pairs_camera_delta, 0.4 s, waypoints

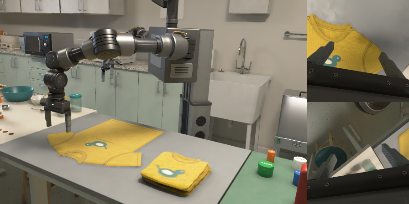R -326 -164 1979, -1 99 -14, 61 -10 -78, 110. L -416 108 1229, -3 96 26, -86 -16 48, 110. Base. Camera 1318, 3 -96 -27

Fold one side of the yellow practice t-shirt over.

R: position x=+18 y=+97 z=-117 rotation rx=-14.2 ry=-28.8 rz=+0.6 | L: position x=+0 y=+1 z=+0 | base forward=+0 left=+0 turn_left=+0.0
